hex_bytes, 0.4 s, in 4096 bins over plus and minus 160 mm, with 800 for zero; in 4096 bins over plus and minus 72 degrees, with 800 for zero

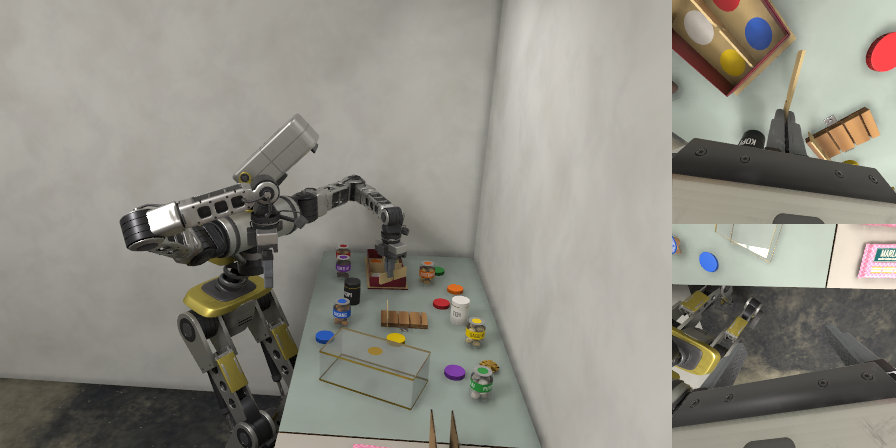R -156 598 1255, 0 100 0, 17 0 -98, 110. L 199 844 1777, 0 100 -1, 59 -1 -81, 2. Base. Camera 938, 1 35 94, 100 -2 0

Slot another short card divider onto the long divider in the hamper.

800800800800800800000A4C3A37FB803803AFBFFF800800800
